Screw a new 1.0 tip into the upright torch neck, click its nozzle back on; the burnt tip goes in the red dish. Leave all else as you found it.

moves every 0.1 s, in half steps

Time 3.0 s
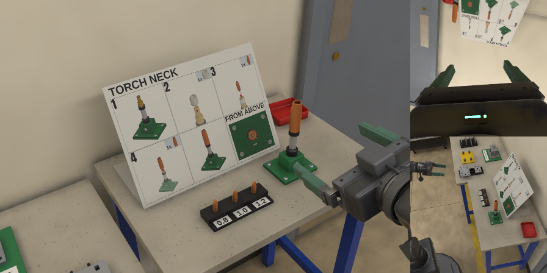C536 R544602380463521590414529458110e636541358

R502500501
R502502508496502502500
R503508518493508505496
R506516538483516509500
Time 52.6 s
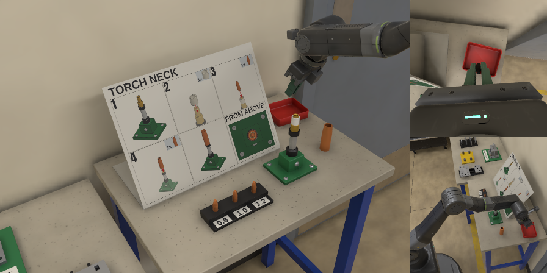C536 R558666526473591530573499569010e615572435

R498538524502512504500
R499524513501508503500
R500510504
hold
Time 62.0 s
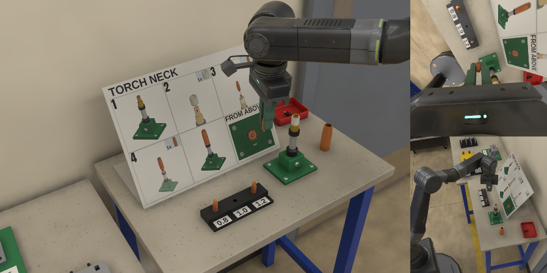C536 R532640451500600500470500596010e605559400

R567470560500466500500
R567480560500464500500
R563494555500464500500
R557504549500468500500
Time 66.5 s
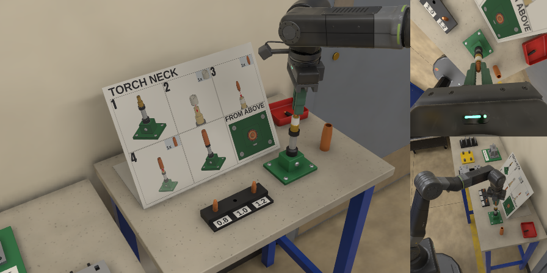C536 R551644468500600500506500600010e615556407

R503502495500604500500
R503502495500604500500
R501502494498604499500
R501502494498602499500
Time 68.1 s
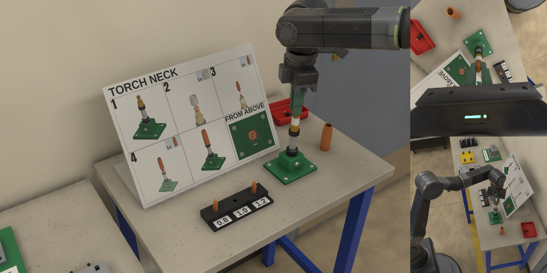C536 R550645468500600500503500400010e614556408

R502500501499596502500
R503500499500560500500
R501500498500522500500
hold
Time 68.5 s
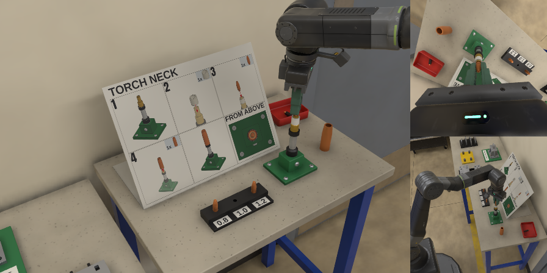C536 R550645469500600500466500406010e614556408

hold
R501500498500500500514
hold
hold
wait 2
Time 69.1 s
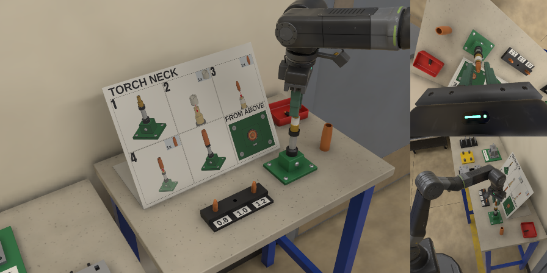C536 R550645469500600500466500406024e614556408

hold
R503498499500492500500
R503498499500454500500
R503498499500412500500
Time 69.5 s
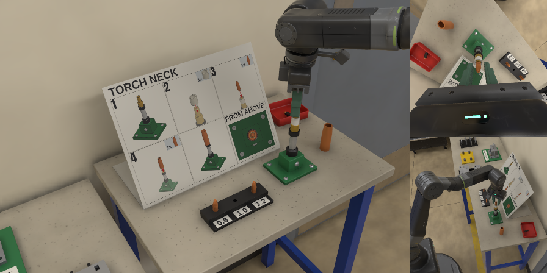C536 R550645469500600500489500401024e614556408

R503498499500392500500
R503500499500390500500
R503500499499390502500
R503500499499390502500
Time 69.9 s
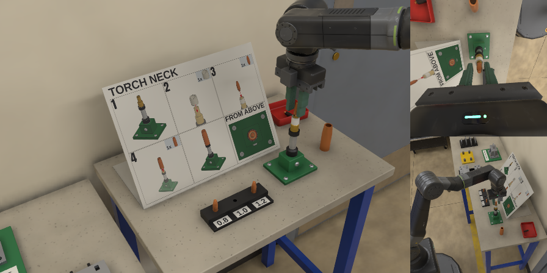C536 R550645469500600500566500425024e614556408

R503498499500388500500
R504498498500388500500
R502500497500390500500
R503500499502390501500
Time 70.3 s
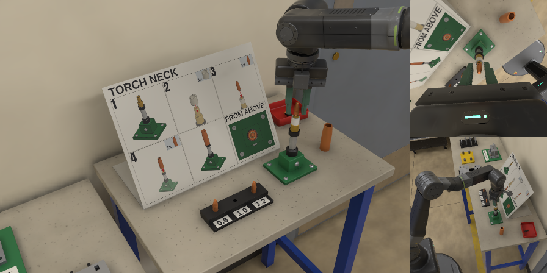C536 R550645468500600500600500497024e614556408

R503500499502390501500
R503498499500390500500
R501498498500388500500
R502500501500388500500
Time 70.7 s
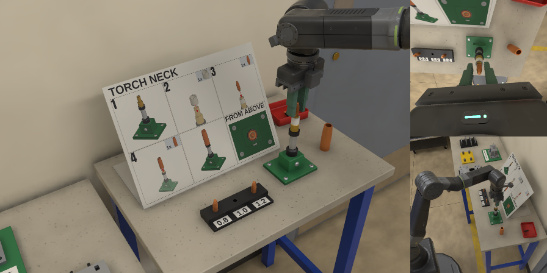C536 R550645468500600500569500572024e614556408

R503500499500390500500
R503500499500390500500
R503498499502390501500
R503498499502390501500
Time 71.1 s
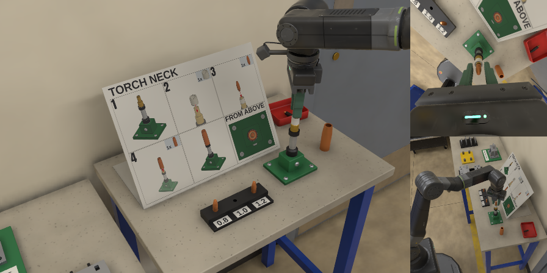C536 R550645468500600500494500600024e614556408

R503500499500388500500
R501500498500388500500
R501500498500390500500
R504498498502390501500
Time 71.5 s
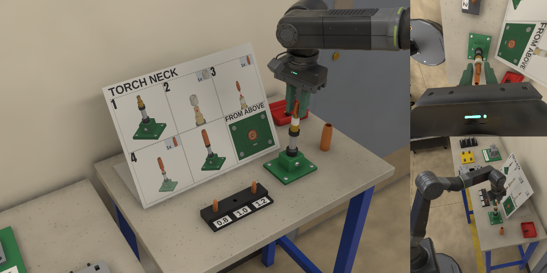C536 R550646468500600500422500563024e614556408

R503500499502390501500
R503498499500390500500
R501500498500388500500
R503500499502388501500
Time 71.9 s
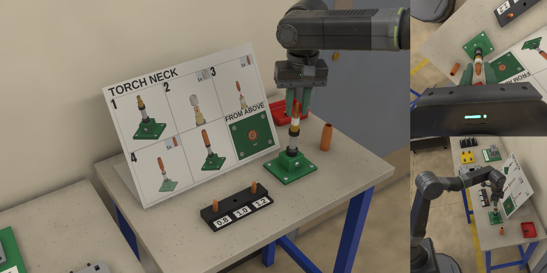C536 R550646468500600500401500485024e614556408

R503498499502390501500
R503498499500398500500
R503500499500434500500
hold
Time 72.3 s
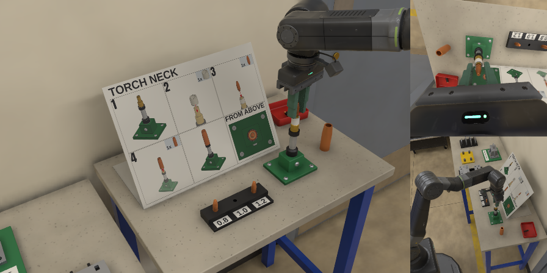C536 R551646468500600500427500432024e614556408

hold
R501498498500500500476
hold
hold
hold
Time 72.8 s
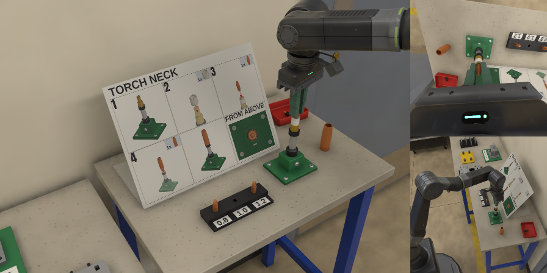C536 R551646468500600500427500432011e614556408

hold
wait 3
R501498498499546502500
R501498498499592502500
R501498498500610500500
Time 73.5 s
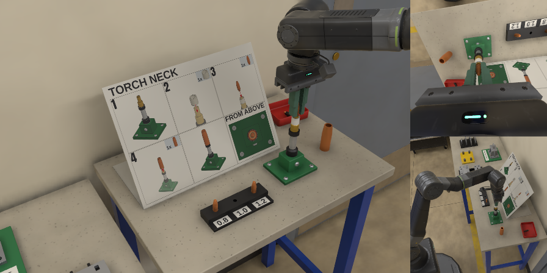C536 R551646468500600500409500459010e614556408

R501498498500610500500
R503498499500610500500
R503498499500612500500
R503498499500612500500
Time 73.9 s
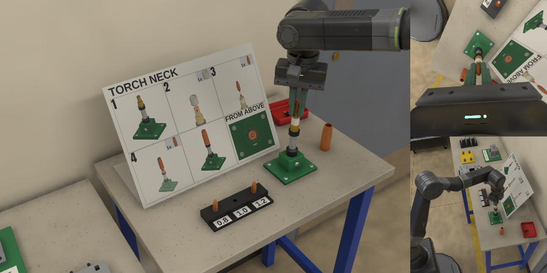C536 R551646468500600500408500540010e614556408

R503498499500610500500
R503498499500610500500
R504498498499610502500
R504498498499610502500
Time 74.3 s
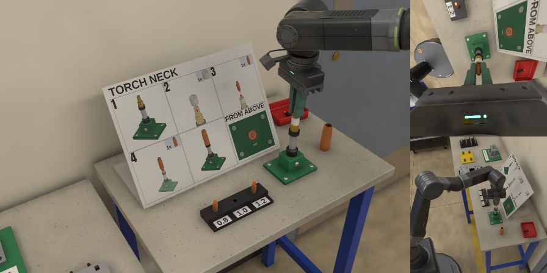C536 R550646468500600500467500594010e614556408

R504498498500612500500
R504498498498612499500
R504498498497610501500
R504500498500610500500
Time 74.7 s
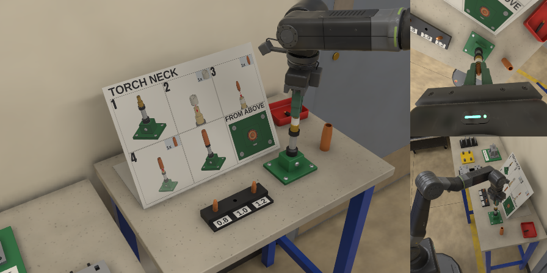C536 R550646469500600500547500588010e614556408

R504500498500610500500
R504500498499612502500
R502500497500612500500
R502500497498610499500
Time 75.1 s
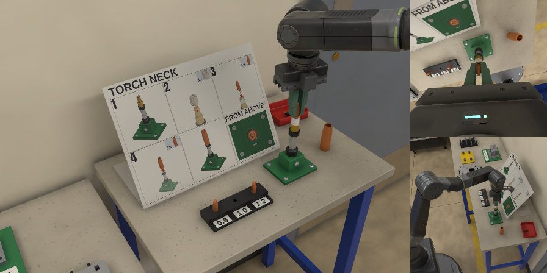C536 R551646469500600500594500534010e614556408

R502500497499610502500
R502500497500610500500
R502500497498610499500
R502500497499612502500
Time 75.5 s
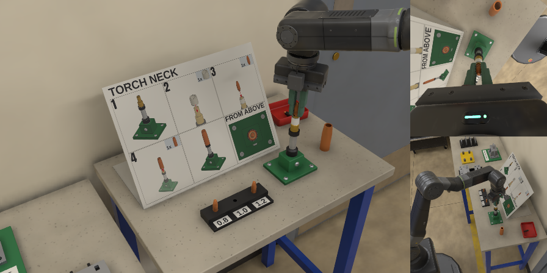C536 R551646469500600500584500445010e614556408

R502500497499612502500
R502500497499610502500
R502500497500610500500
R502500497500610500500
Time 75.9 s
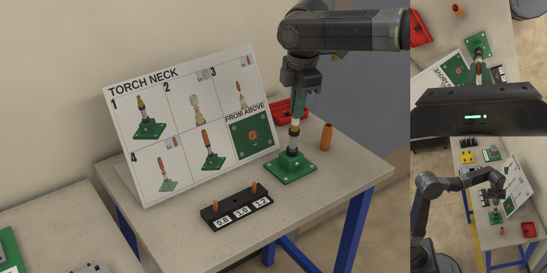C536 R551646468500600500516500401010e614556408

R501500498499604502512
R501500498499566502500
hold
hold
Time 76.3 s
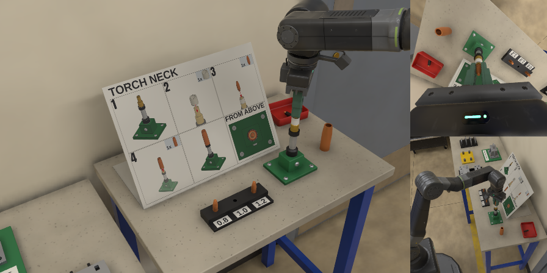C536 R551646468500600500467500406021e614556408

R501498498500500500500
hold
R503498499500492500500
R503498499500454500500
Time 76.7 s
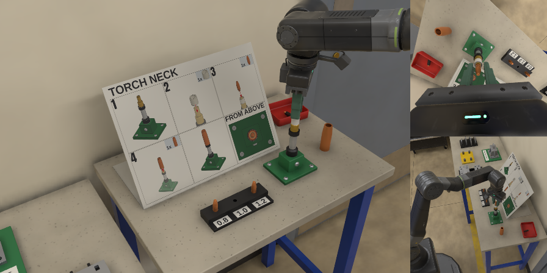C536 R551646468500600500469500405022e614556408

R503498499500412500500
R501498498500392500500
R501498498499390502500
R501500498499390502500
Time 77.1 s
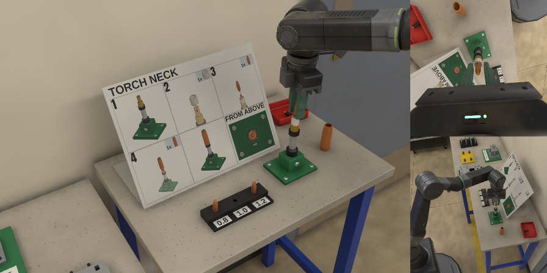C536 R551646468500600500540500408022e614556408

R502498501502390501500
R503498499502390501500
R503498499500388500500
R503500499500388500500
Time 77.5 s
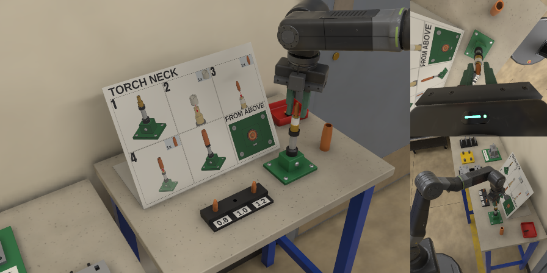C536 R551646468500600500595500468022e614556408

R503500499500390500500
R503498499500390500500
R501498498500390500500
R501498498500390500500
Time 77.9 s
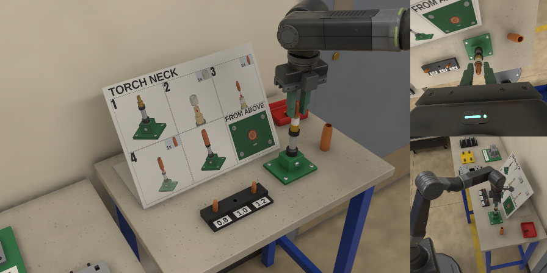C536 R551647468500600500588500547022e614556408

R501498498502388501500
R503498499502388501500
R503498499500390500500
R503498499500390500500
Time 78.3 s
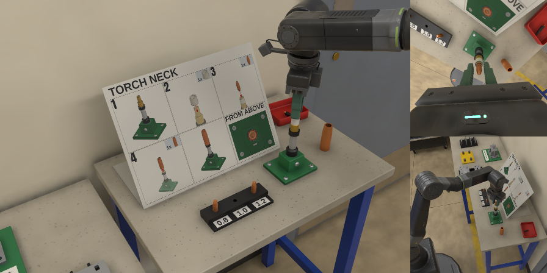C536 R551646468500600500524500597022e614556408

R502498501500390500500
R503498499502390501500
R501500498502388501500
R501498498500388500500
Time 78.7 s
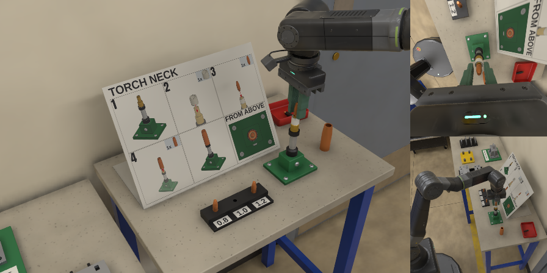C536 R551646468499600500445500583022e614556408

R503498499500390500500
R502498501500390500500
R503498499502390501500
R501498498502390501500
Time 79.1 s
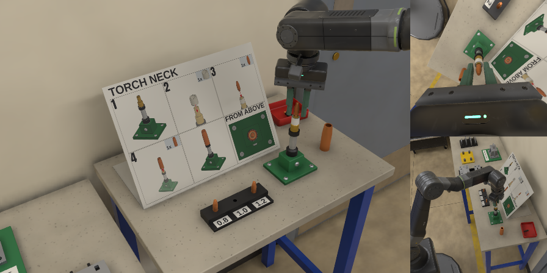C536 R551646468500600500401500516022e614556408

R501498498500388500500
R503498499500388500500
R503500499500396500500
R503498499500436500500
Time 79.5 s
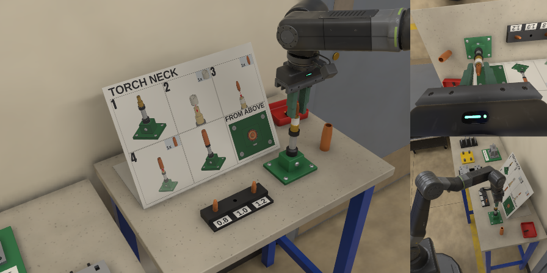C536 R551646468500600500421500439022e614556408

R501498498500478500500
hold
R503498499501500503478
hold
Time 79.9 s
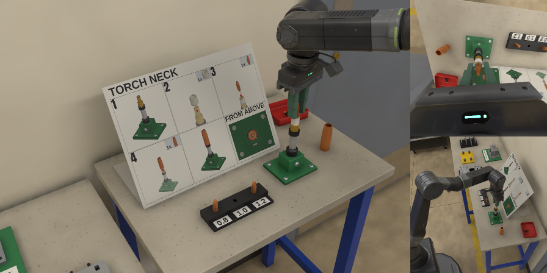C536 R551646468500600500427500432022e614556408

R503498499500500500500
hold
hold
hold
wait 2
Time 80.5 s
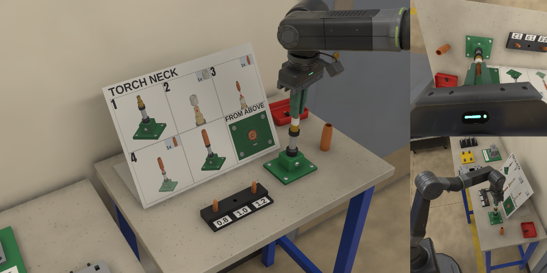C536 R551646468500600500427500432010e614556408

R501500498500546500500
R501500498500592500500
R501500498500610500500
R501500498500610500500
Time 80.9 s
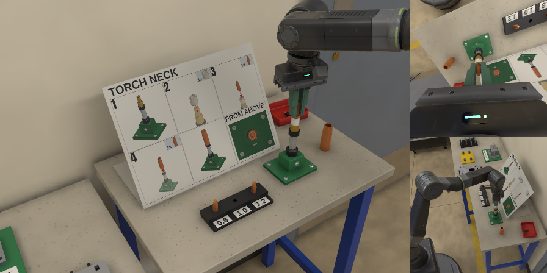C536 R551646468500600500402500479010e614556408

R503500499499610502500
R503500499499612502500
R503500499498612499500
R503500499500610500500
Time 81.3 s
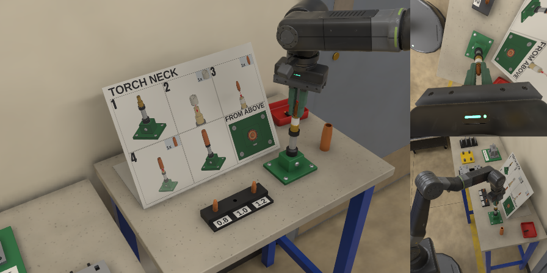C536 R550646468500600500418500558010e614556408

R503500499499610502500
R503500499499612502500
R504500498500612500500
R504500498500610500500
